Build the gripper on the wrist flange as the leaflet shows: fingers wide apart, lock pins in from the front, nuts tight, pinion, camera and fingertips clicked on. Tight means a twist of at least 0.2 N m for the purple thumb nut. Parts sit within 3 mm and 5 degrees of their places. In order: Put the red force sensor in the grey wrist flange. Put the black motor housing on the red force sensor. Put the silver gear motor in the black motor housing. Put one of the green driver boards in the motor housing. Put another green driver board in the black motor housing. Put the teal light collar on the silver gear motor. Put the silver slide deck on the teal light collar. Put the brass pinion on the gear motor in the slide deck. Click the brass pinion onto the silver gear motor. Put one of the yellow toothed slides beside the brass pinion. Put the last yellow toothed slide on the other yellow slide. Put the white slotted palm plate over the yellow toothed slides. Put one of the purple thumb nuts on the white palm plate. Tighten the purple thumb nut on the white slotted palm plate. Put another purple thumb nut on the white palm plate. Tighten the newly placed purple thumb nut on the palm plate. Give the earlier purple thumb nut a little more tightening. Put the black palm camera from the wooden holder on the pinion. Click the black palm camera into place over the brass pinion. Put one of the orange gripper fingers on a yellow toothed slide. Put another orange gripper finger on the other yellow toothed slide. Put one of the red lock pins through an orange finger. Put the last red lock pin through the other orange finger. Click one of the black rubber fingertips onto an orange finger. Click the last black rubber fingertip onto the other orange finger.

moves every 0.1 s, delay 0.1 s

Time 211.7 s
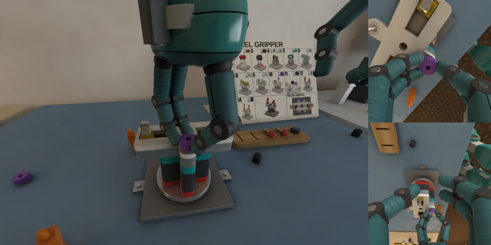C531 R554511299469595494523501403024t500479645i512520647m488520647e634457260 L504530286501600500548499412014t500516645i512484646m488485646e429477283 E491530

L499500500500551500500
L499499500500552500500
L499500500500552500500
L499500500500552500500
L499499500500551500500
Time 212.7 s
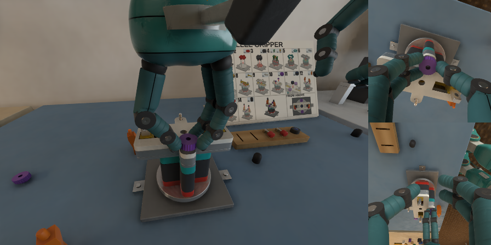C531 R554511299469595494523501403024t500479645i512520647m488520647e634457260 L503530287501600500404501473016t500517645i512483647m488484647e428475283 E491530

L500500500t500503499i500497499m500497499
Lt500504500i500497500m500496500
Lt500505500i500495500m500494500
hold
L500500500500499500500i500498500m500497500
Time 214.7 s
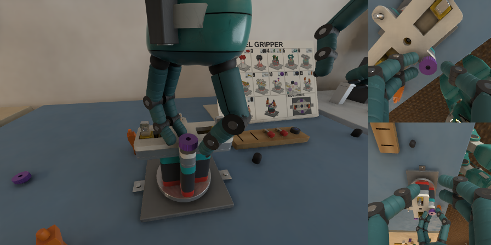C531 R554511299469595494523501403024t500479645i512520647m488520647e634457260 L504530287501600500590499457029t500524645i512477647m488477647e430478283 E491530

L500500501500447500500
L500500501500447500500
L500500501500446500500
L500500501500446500500
L499500501500447499500
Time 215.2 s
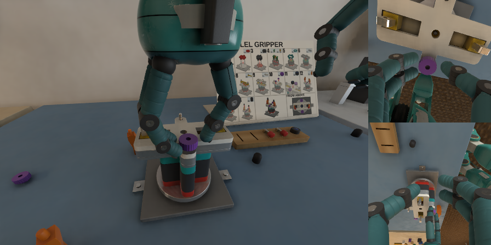C531 R554511299469595494523501403024t500479645i512520647m488520647e634457260 L504530287501600500585500553029t500524645i512477647m488477647e430480283 E491530

L499500501500447499500
L499500500500446500500
L499500500499446500500
L499500500500446500500e498491501
L499500500500446500500
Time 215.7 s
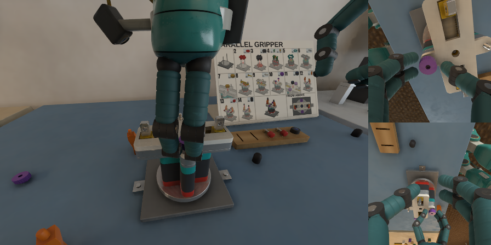C531 R554512299469595494523501403024t500479645i512520647m488520647e634457260 L504530287501600500500500600029t500524645i512477647m488477647e429480283 E491530

L499500500500448500500t500496500i500504500m500504500
L499501500499456500500i500505500m500505500
L499500500500466500500t500496500i500505500m500505500
L499500500500480500500t500496500i500505500m500505500
L500500500500494500500t500496500i500501500m500505500
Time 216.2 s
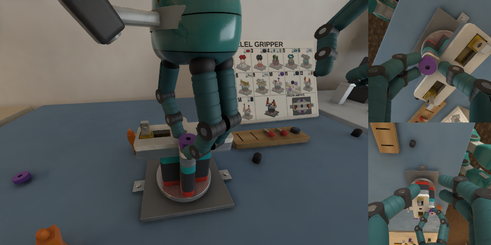C531 R554511299469595494523501403024t500479645i512520647m488520647e634457260 L503530287500600500434500575020t500519645i512482647m488482647e429481283 E491530

L500500500500507500500t500500501i500501500m500501500
L500500501500517500500t500493497i500507497m500506497
L501500501500532500500t500485493i500513495m500512495
L501500500500546500500t500488494i500511496m500510496
L501499500500553500500t500488495i500511496
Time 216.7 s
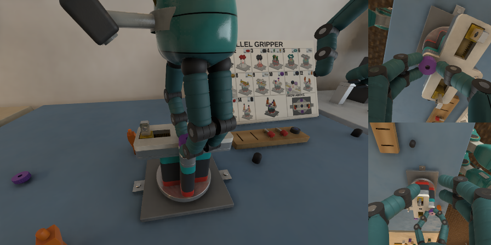C531 R554511299469595494523501403024t500479645i512520647m488520647e634457260 L504530288501600500474500597015t500516644i512483646m488484646e429480283 E491530

L501499500500554500500i500511496m500509497
L501499500501553500500t500487495i500512496m500510497
L500499500501553500500t500485494i500513495m500511496
L500499500500554500500t500487495i500512496m500510497
L500500500500554500500
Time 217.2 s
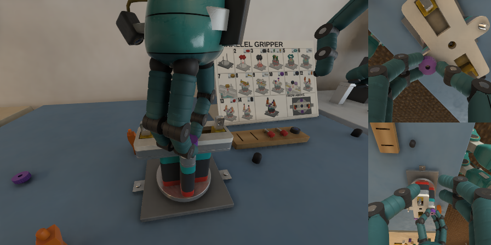C531 R554511299469595494523501403024t500479645i512520647m488520647e634457260 L504530287501600500568499573015t500516645i512484646m488485646e429478283 E491530

L500500500500554500500t500485494i500513496m500511496
L500499499501554500500t500483493i500514495m500513495
L500500499501554500500t500483492i500515495
L500500500500553500500i500514495
L500499500500553501500t500484493m500511496
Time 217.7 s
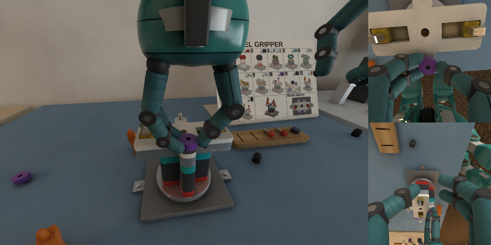C531 R554511299469595494523501403024t500479645i512520647m488520647e634457260 L504530287501600500598499482014t500516645i512484646m488485646e429476283 E491530

L500500500500554500500
L500500500500554500500
L499500500500554500500t500486494i500513495
L499500500500554500500
L500500500500553500500i500512495m500510496
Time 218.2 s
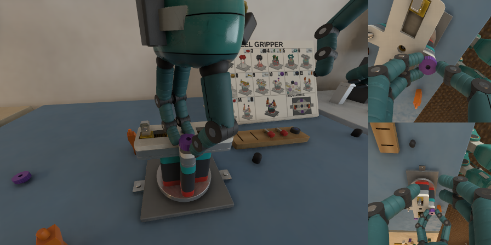C531 R554511299469595494523501403024t500479645i512520647m488520647e634457260 L504530286501600500536500407014t500516645i512484646m488485646e429475283 E491530

L500500500500553500500
L499500500500554500500t500487495i500511496m500509497
L499500500500554500500t500486494i500512496m500510497
L500500500500554500500m500510496
L500500501500554500500
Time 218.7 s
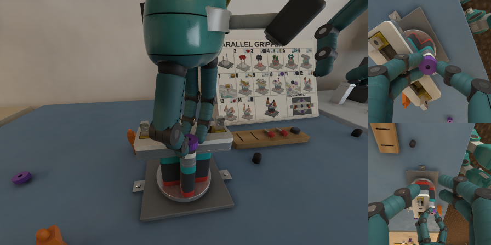C531 R554511299469595494523501403024t500479645i512520647m488520647e634457260 L503530286501600500441500419015t500516645i512484646m488485646e428474283 E491530

L500500501500552500500t500489496i500509497m500508497
L500500500500545500500t500496499i500503499m500502499
L500500500500535500500t500501500i500499500m500499500
L500500500500519500500t500502500i500498500m500498500
L500500500500506500500t500503500i500497500m500497500
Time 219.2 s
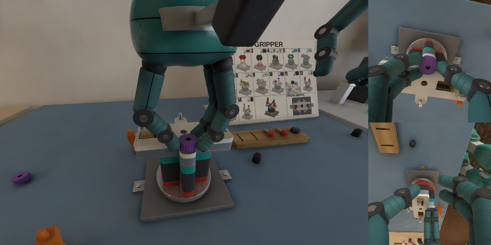C531 R554511299469595494523501403024t500479645i512520647m488520647e634457260 L503530287501600500402501478018t500518645i512482647m488483646e428473283 E491530

Lt500504500i500496500m500496500
Lt500505500i500496500m500494500
Lt500503500
L500500500500499500500t500502500m500497500
L500500500500493500500
